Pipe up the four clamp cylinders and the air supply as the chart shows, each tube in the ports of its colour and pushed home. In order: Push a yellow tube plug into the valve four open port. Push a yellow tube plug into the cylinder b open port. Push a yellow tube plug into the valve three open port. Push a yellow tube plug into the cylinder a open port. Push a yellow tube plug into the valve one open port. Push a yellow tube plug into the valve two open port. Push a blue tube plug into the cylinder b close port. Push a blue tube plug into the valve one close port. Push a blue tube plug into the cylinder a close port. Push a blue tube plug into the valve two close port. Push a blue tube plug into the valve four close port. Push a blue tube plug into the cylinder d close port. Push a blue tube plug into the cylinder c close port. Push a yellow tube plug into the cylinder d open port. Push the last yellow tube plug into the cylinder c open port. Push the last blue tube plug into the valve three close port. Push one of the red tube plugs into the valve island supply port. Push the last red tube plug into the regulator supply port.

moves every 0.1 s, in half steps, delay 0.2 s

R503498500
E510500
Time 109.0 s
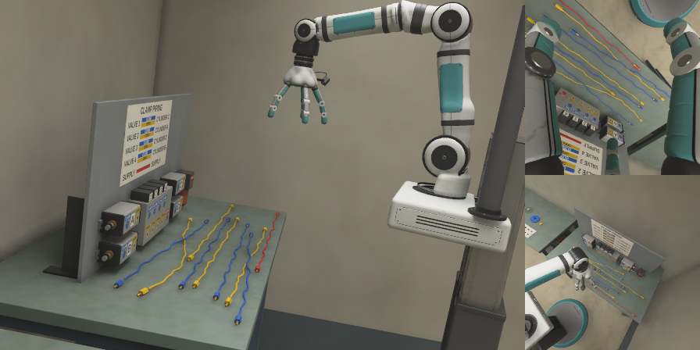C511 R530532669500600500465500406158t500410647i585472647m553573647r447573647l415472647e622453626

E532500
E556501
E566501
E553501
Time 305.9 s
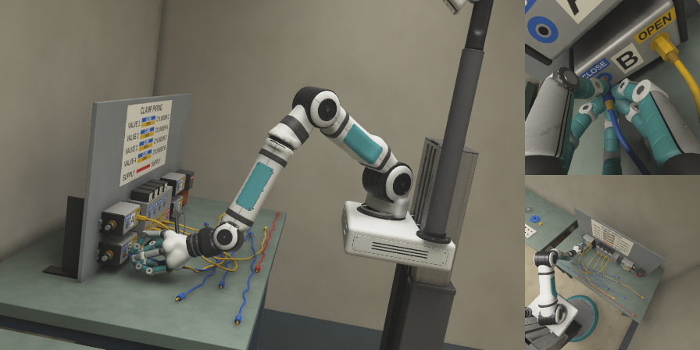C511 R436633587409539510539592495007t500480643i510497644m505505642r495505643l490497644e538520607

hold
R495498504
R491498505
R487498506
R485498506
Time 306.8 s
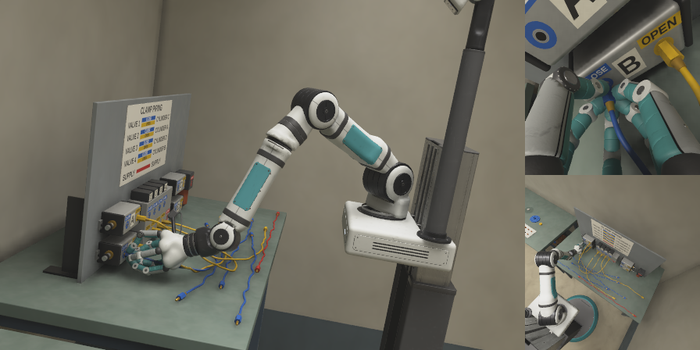C511 R434633587409539510539592495007t500480642i509497644m504505642r495505643l490497644e537521607

R483498505498500501500
R483498505
hold
hold
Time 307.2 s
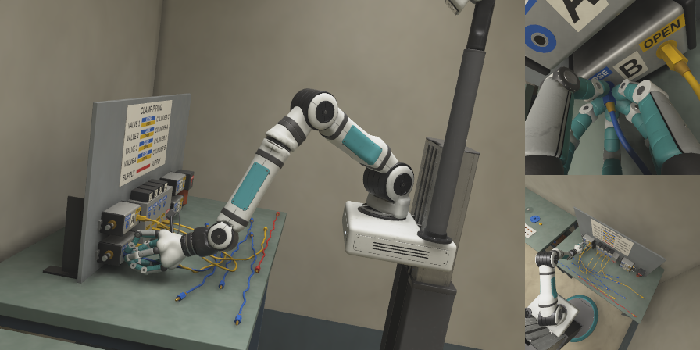C511 R433633587408539510539592495007t500481642i509497644m504505642r495506643l490498644e537522607

R485498504t500520488i467510469m481475472r519475471l534509469
R489498505t500510496i484505487m492490489r508489489l516504487
R491498505t500496503i508497500m506510502r494509501l493497500
R493498504t500492504i517494502m512517504r489517503l484493502
Rt500490505r489515504l484493503
Rt500487506i513495503l487495503
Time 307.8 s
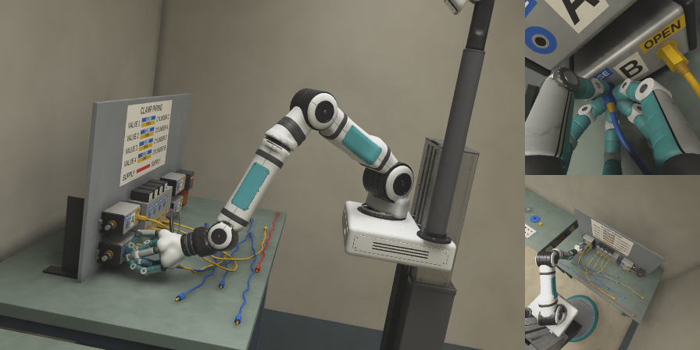C511 R432632587408539510538592495023t500481642i519494645m511516645r489516644l481494645e537521607

Rt500486506i505498501l494498501
Rt500485507i503498501
R493498504t500484507
R497494503t500482507
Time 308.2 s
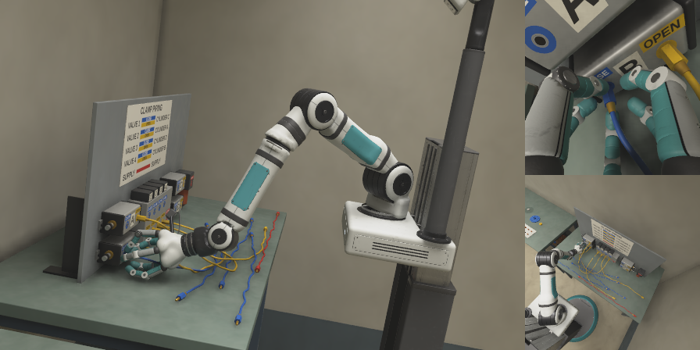C511 R433633587408539510538592495036t500479643i527491646m516523647r483523646l472491646e537521607

R503492503t500481507l501500500
R513488501t500481507i499501500
R523484500t500482506
R529472498
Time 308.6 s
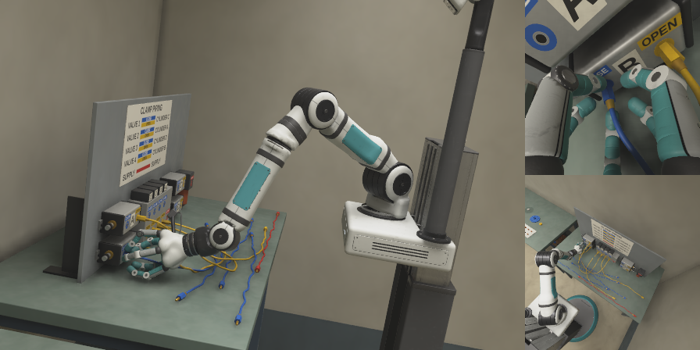C511 R435632587408539510539592495041t500471647i528491647m516523647r483523646l473491647e538520607

R535462499t500494501
R539448498t500508497
R541438497502498499500t500513496
R549436497504492493500
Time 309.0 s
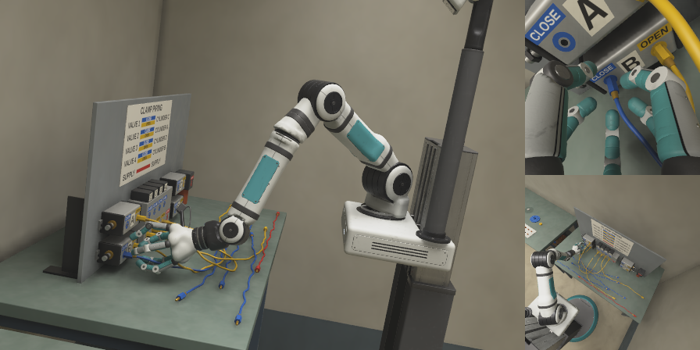C511 R441625587408539510538592494048t500460650i527492647m516523647r483523646l473491646e544512608

R560438498506482486500t500506498
R568444500512466476500
R576452504520450466500
R583462506528438459500
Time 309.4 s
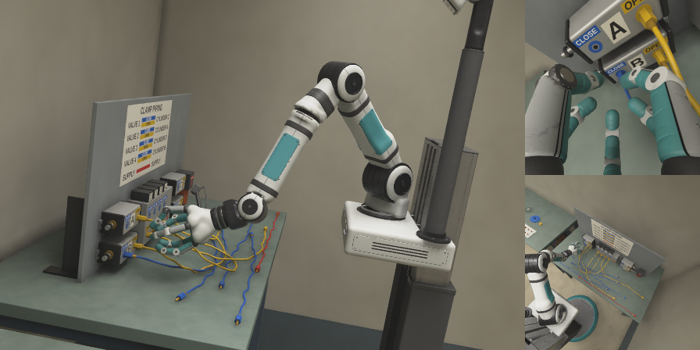C511 R454612585412548500548588506041t500471647i527492647m516523647r483523646l473491646e557497616

R588474509534430458500
R586488512538426456500
R582498513540426458500
R576512512543426459500
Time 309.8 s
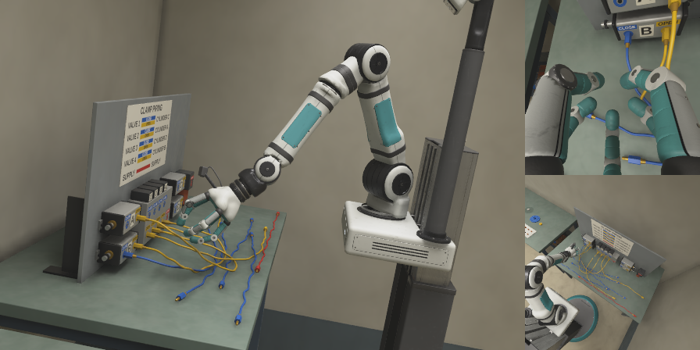C511 R475607586442577475555560558041t500472646i526492647m517523647r483523646l473491646e573484630

R570528512544428457500
R558548513544430455500
R546562510544432455500
R529566509533450462500
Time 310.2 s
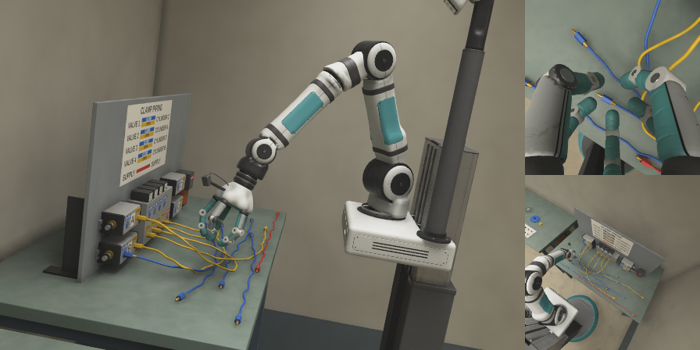C511 R490616588481597483527522594041t500472646i526492647m517523647r483523646l473491646e572485630

R514558506522472473500
R507534504511488487500
R504510501
R502498501
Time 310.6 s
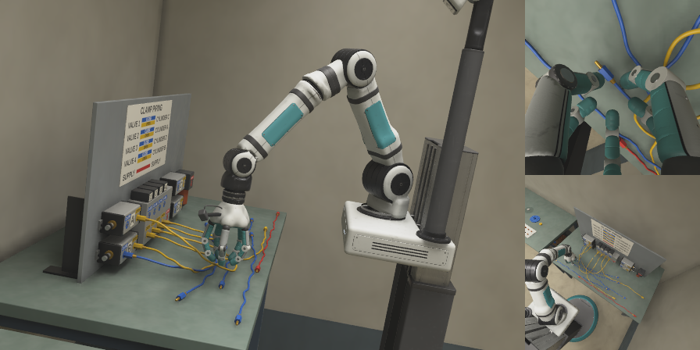C511 R493626590500600496510504599041t500472646i526492647m517523647r483523646l473491646e560492624

hold
Rt500494500i497501500m498497500r502497500l504501500
hold
Rl503501500
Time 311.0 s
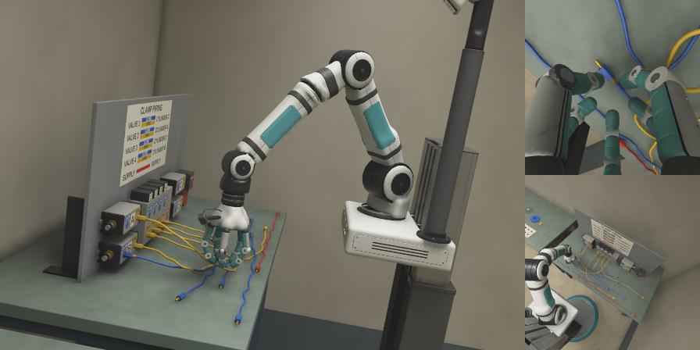C511 R493626590500600495510505599041t500470646i526492647m516522647r484522647l474491647e560492624

hold
hold
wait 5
R506520500498496501500
R508542500498492501500
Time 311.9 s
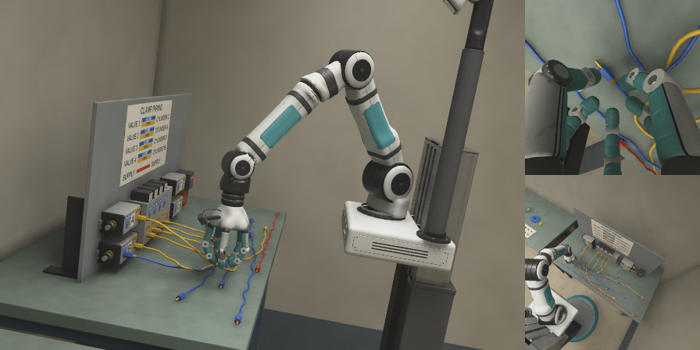C511 R493626590500600495510505599040t500466647i524493647m514520646r485520646l477492646e560492624

R507548502
R505540503500496500500
R505528503
R502518501
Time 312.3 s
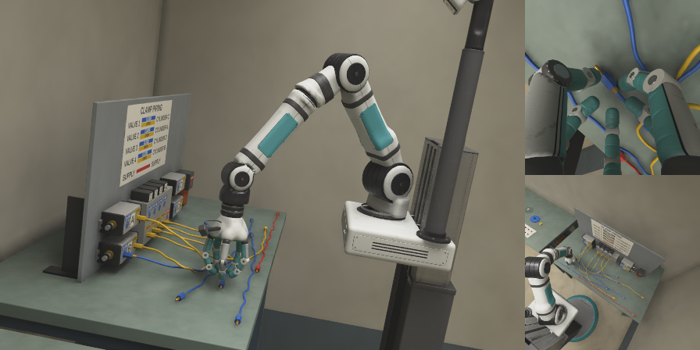C511 R494636589500600495506505600040t500466647i524493647m515520646r485520646l477492646e555496622

R502512501
R502510501
hold
hold
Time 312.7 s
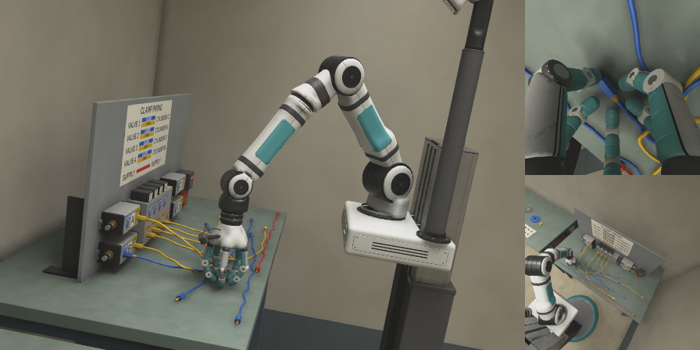C511 R494639589500600495506505600040t500465646i524493647m515520646r485520646l477492646e553498621

R502500501
hold
hold
Rt500500501
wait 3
Rt500498500i496501500m497496500r503497500l504502500
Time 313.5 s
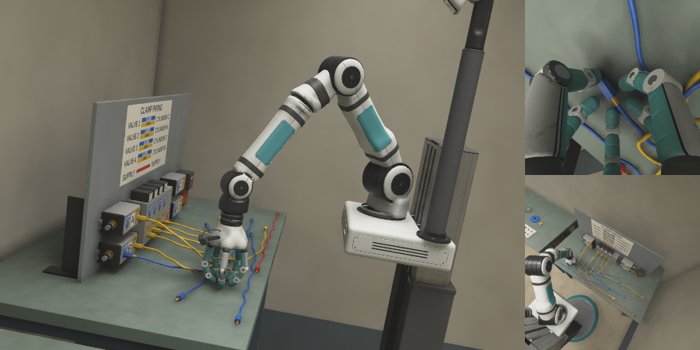C511 R494639589500600494506506600040t500466647i523493647m514520647r485520646l477492647e553498621

Rm498497500
Rt500497499i496501500m498497500r503497500
Ri496501500m498497500r502496500l504501500
Rt500499500m498497500r502496500
Rt500501500m498497500r502496500
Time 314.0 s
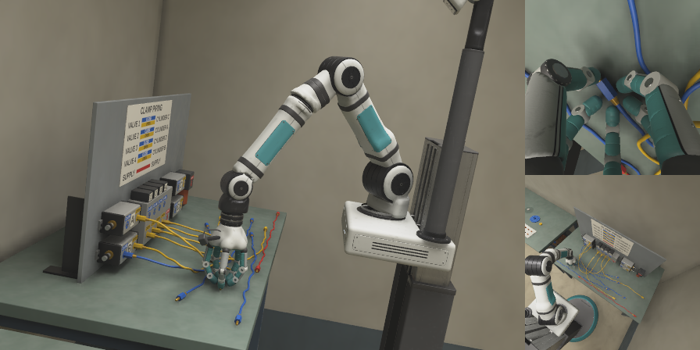C511 R494639589500600495506505600036t500464646i519494647m512517647r488517647l481494647e553498621

Rt500504501m498497500r503497500
Rt500506501m498497500r502497500
Rt500507501m498497500
Rt500506500
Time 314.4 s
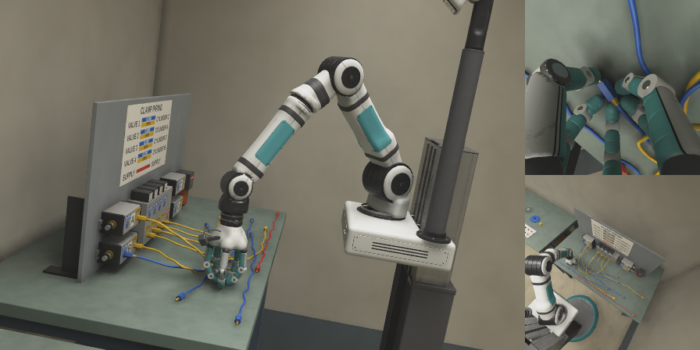C511 R494639589500600495506505600029t500466647i517494647m510514647r491513647l483494647e553498621

Rt500503498m497496499r502498499
Rt500498498m496495498r503498499
R502498501498500501500t500502499i499501500m499499499r501499499l501501500
R503498503486500502500t500500501i495502500l505502500
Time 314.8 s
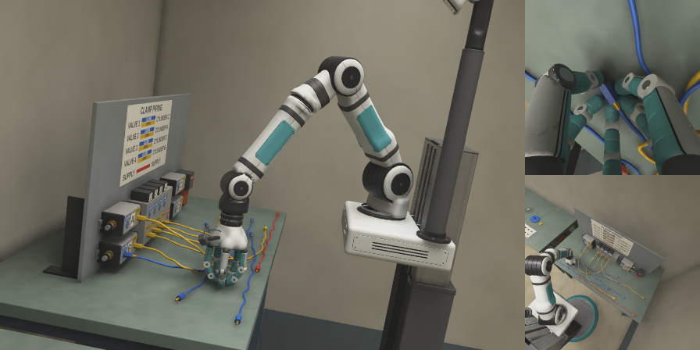C511 R494639589500600495506505600024t500469646i517494647m509511647r491512647l483494647e553498621

R504496507469500502500t500499501
R503494510461500502500t500498500i495502500r501500500l505501500
R501492510459500503500t500502499i498500499m498499499l502500499
R501494510459500503500t500508498i492502495m494493496r505494496l508502495
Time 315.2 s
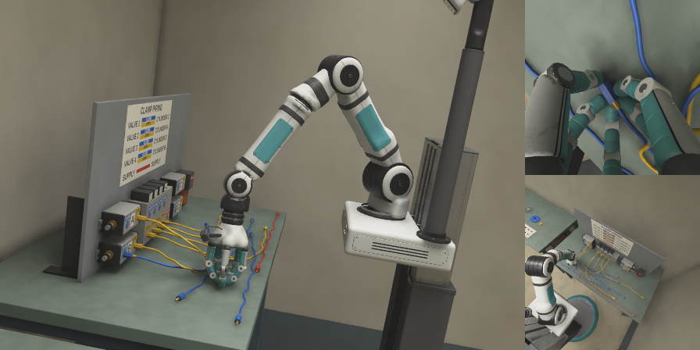C511 R494639590499597476506524597025t500468647i514496647m509512647r491511647l486496648e553496626

R503494510457500503500t500513495i485504490m490488491r509488491l515504490
R503492510453500502500t500513494i482506488m488485488r511485488l519506488
R500488508455500504500t500512495m489486489
R500492506472500504500r510487490
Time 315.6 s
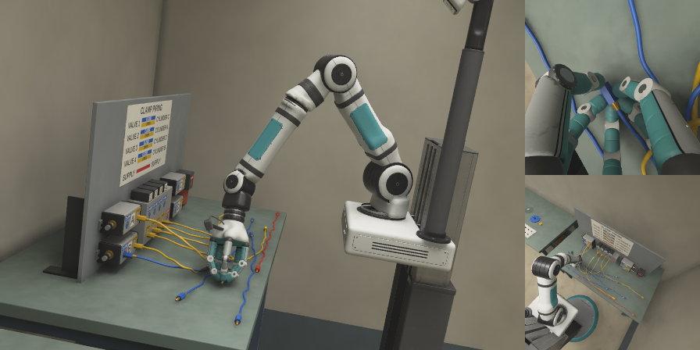C511 R494637590497585447505553585018t500473646i513496646m507509645r492509645l487496646e549497634

hold
hold
hold
R501488504485500500500t500515493i478507485m487483486r513483487l522507485
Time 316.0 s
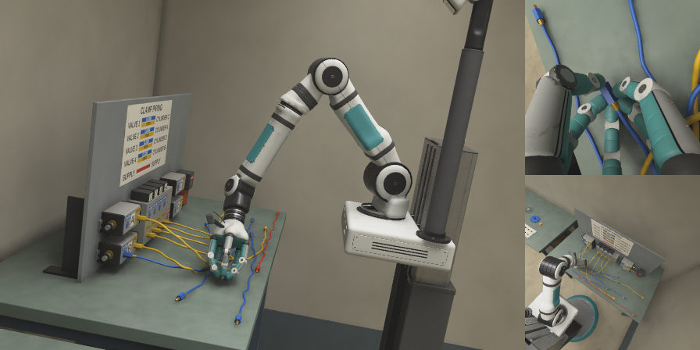C511 R494636591496578437504563578018t500473646i513496646m507509645r493509645l487496646e547499637

R502478506473498501500t500525486i467510472m480473473r520474474l533510472
R502474506475498501500t500531480i461512461m476468462r524468463l540512461
R503474503484500500500i461513461
R502476501i464511465m479473467r520473468l537509464
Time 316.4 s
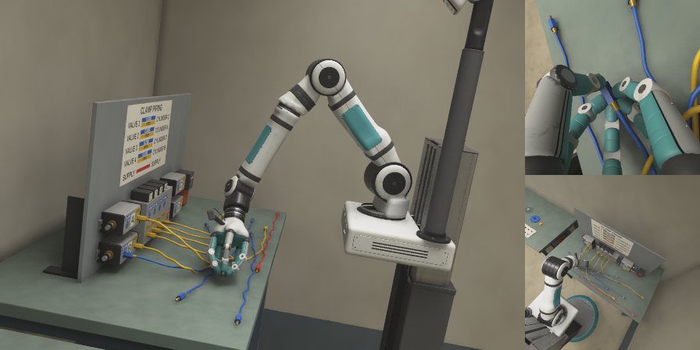C511 R494633591497569427504573569007t500478644i509498644m504504642r497504642l491499644e545500640

R502480501
hold
hold
Ri463512464m478472466l537510463
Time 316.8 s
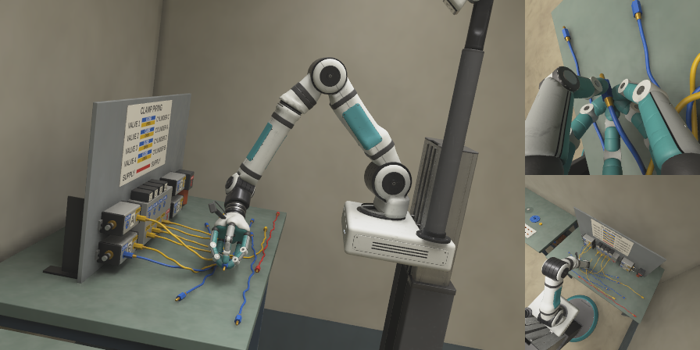C511 R494629591496566425504575566007t500478644i509497644m505504643r497504642l490498644e547499641

Rr520473468
R501494502i463513463
R502476506503502503500
R499454511510508506500
R493440521522520504500
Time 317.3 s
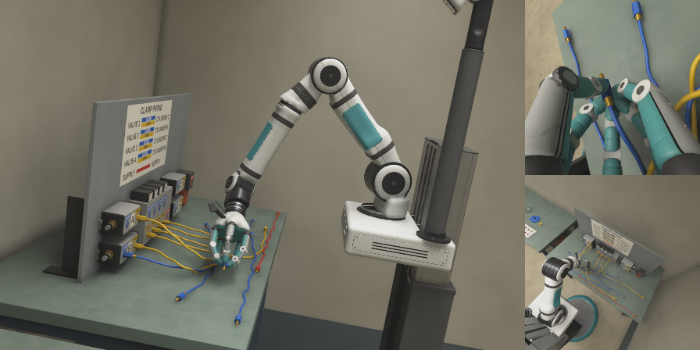C511 R494627591495567426504574567007t500478644i510496644m505504643r497504642l490498644e548497641

R486438533532532502500
R480446541536544503500
R475460546535550505500
R472472549529554507500
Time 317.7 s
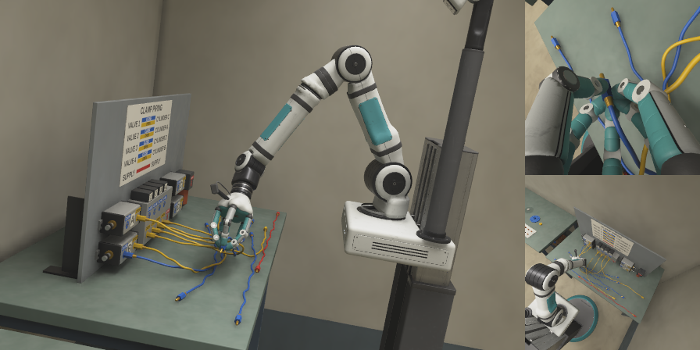C511 R490615599476582448522557579007t500478644i510496644m505504643r497504642l490498644e567486640

R471480547523554508500
R477486537517544510500
R481492528511536511500
R485496527509532510500
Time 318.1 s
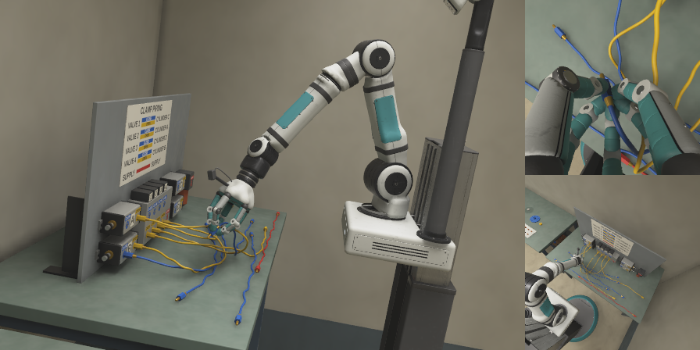C511 R484611608458586470545548576007t500478644i510496644m505504643r497504642l490498644e577482639

R481496528507532511500
R474498532503540518500
R467502540501550525500
R466504542497548526500
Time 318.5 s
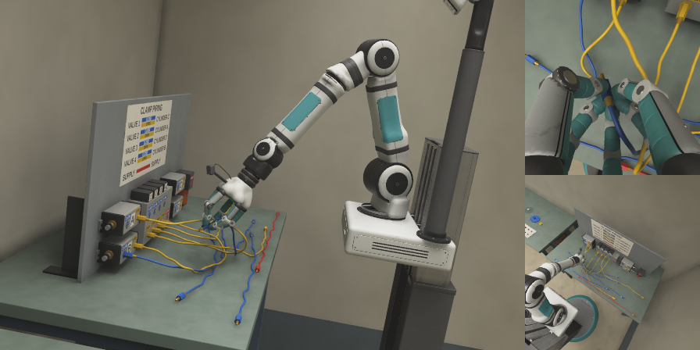C511 R478610614444582487558550564007t500478644i510496644m505504643r497504642l490498644e578482638

R467504538495542526500
R462506537489540530500
R454512537483540536500
R442518539478540539500
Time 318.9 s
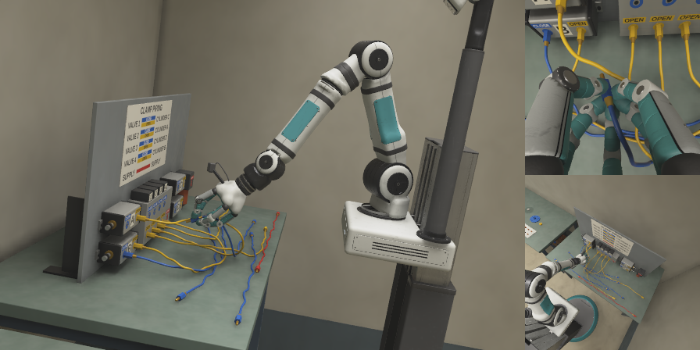C511 R468611624425566506564568537007t500478644i510496644m505504643r497504642l490498644e571484636

R432524539472538543500
R431526535475530536500
R438526525484516523500
R457518516494508510500
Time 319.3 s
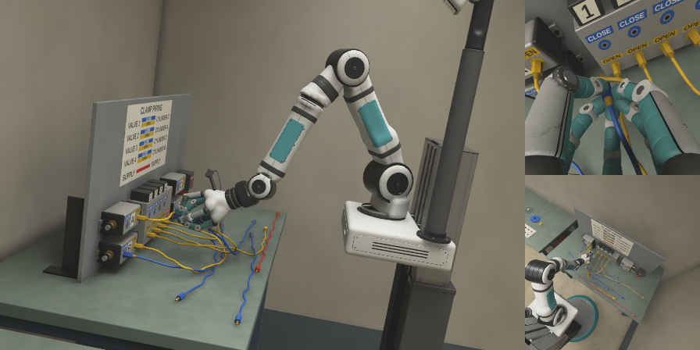C511 R453616631413547516548587509007t500478643i510496644m505504643r497504642l490498644e554494632

R482508509499504504500
hold
hold
hold
